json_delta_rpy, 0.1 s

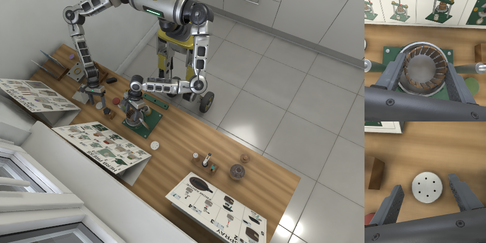R 562 -255 27, 55 17 -82, 29 -96 0, 70. L 539 46 136, 56 -13 -82, -22 -97 0, 58. Base. Camera 699 616 1128, -24 -29 -93, -51 85 -13

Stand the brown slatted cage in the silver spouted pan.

{"right": {"position": {"x": 1.4, "y": 0.2, "z": -2.5}}, "left": {"position": {"x": 0.2, "y": 0.1, "z": -3.4}, "grip": 0.48}}
